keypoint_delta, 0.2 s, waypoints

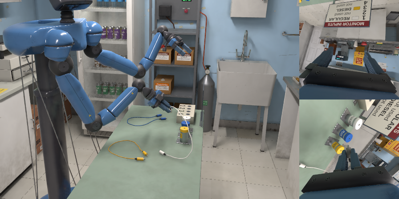R 115 641 1638, 78 63 1, 48 -60 64, 15. L 246 387 2024, 71 57 -42, 51 0 86, 94. Base. Camera 815, 0 34 94, 100 -1 0

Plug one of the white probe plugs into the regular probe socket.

R524508557516474480499498468 L500500500 B500500500
